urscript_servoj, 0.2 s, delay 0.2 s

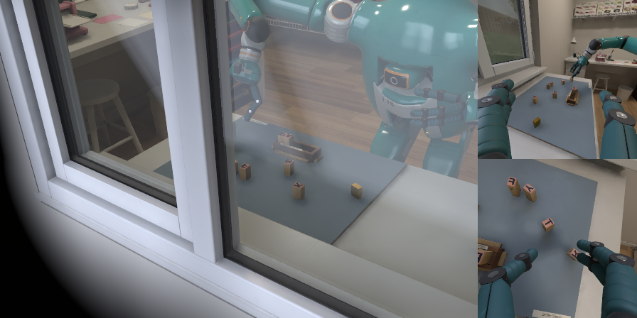R joints 87 103 -52 128 76 -66 128, 524 -330 863, 50 0 -86, 28 -95 16, 60, tips 0 -39 146, 12 38 146, -12 38 146. L joints 38 62 14 121 -57 50 -133, 481 167 989, 33 -94 -7, -95 -32 -2, 126, tips 0 75 145, 12 -74 147, -12 -74 147. Torso joints 332. Camera 1596 551 1521, -67 -55 -50, -61 79 -5
servoj([1.5137, 1.7962, -0.9090, 2.2258, 1.3267, -1.1439, 2.2303]) # right
rq_move(134) # right
set_thumb([0.000, -0.039, 0.146]) # right
set_index([0.012, 0.038, 0.146]) # right
set_middle([-0.012, 0.038, 0.146]) # right
servoj([0.6560, 1.0759, 0.2473, 2.1193, -1.0032, 0.8722, -2.3246]) # left
rq_move(0) # left
set_thumb([0.000, 0.075, 0.145]) # left
set_index([0.012, -0.074, 0.147]) # left
set_middle([-0.012, -0.074, 0.147]) # left
set_torso([0.332])

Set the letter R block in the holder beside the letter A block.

servoj([1.6099, 1.7140, -0.9945, 2.1543, 1.2129, -1.3835, 2.6307]) # right
set_index([0.012, 0.037, 0.146]) # right
set_middle([-0.012, 0.039, 0.147]) # right
servoj([0.6591, 1.0794, 0.2498, 2.1205, -1.0020, 0.8715, -2.3203]) # left
set_torso([0.330])
